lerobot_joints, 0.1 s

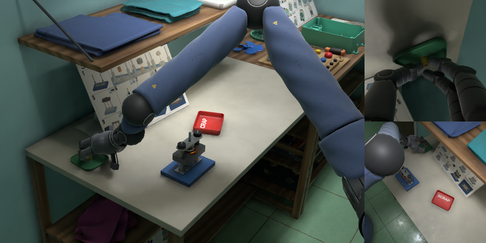R joints -33 134 13 112 -54 -27 117, 805 -660 31, 54 -55 -64, 83 46 31, 2, tips 0 -14 176, 15 15 178, -15 6 176. Torso joints 370. Base. Camera 592 629 904, -5 -86 -50, -100 4 3
{"j1.pos": -32.9, "j2.pos": 133.7, "j3.pos": 12.6, "j4.pos": 112.0, "j5.pos": -53.8, "j6.pos": -27.5, "j7.pos": 117.5, "grip.pos": 2, "thumb_x.pos": 0.0, "thumb_y.pos": -14.2, "thumb_z.pos": 175.8, "index_x.pos": 15.2, "index_y.pos": 15.4, "index_z.pos": 178.3, "middle_x.pos": -15.2, "middle_y.pos": 5.9, "middle_z.pos": 175.9, "t1.pos": 370.3, "forward.pos": 0.0, "left.pos": 0.0, "turn_left.pos": 0.0}

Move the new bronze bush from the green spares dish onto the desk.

{"j1.pos": -32.9, "j2.pos": 133.7, "j3.pos": 12.6, "j4.pos": 112.0, "j5.pos": -53.8, "j6.pos": -27.5, "j7.pos": 117.5, "grip.pos": 0, "thumb_x.pos": 0.0, "thumb_y.pos": -8.7, "thumb_z.pos": 174.1, "index_x.pos": 15.2, "index_y.pos": 8.3, "index_z.pos": 176.1, "middle_x.pos": -15.2, "middle_y.pos": 5.6, "middle_z.pos": 175.9, "t1.pos": 370.4, "forward.pos": 0.0, "left.pos": 0.0, "turn_left.pos": 0.0}
